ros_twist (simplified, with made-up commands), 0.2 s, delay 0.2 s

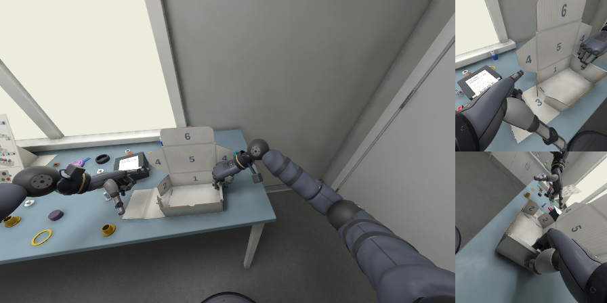R 499 -21 51, 3 13 -99, 1 99 13, 0, tips 14 38 125, 17 57 124, 7 46 60, -10 43 56, -22 42 51. L 464 276 103, -19 -50 -85, -96 25 7, 96, tips 44 31 112, 27 -144 96, 6 -45 75, -10 -40 66, -21 -42 98. Base. Camera 129 -10 552, 76 -8 -65, -10 -99 0

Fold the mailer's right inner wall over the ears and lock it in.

right_twist: {linear: {x: 0.000, y: 0.000, z: 0.000}, angular: {x: 0.00, y: 0.00, z: 0.00}}
right_gripper: {position: 0.000}
right_thumb: {thumb_x: 0.000, thumb_y: 0.000, thumb_z: 0.000}
right_index: {index_x: 0.000, index_y: 0.000, index_z: 0.000}
right_middle: {middle_x: 0.000, middle_y: 0.000, middle_z: 0.000}
right_ring: {ring_x: 0.000, ring_y: 0.000, ring_z: 0.000}
right_little: {little_x: 0.000, little_y: 0.000, little_z: 0.000}
left_twist: {linear: {x: 0.000, y: 0.000, z: 0.000}, angular: {x: 0.00, y: 0.00, z: 0.00}}
left_gripper: {position: 0.064}
left_thumb: {thumb_x: 0.200, thumb_y: -0.346, thumb_z: -0.050}
left_index: {index_x: -0.001, index_y: 0.008, index_z: 0.010}
left_middle: {middle_x: -0.015, middle_y: -0.140, middle_z: 0.221}
left_ring: {ring_x: -0.010, ring_y: -0.039, ring_z: 0.164}
left_little: {little_x: -0.030, little_y: -0.065, little_z: 0.035}
cmd_vel: {linear: {x: 0.000, y: 0.000}, angular: {z: 0.00}}
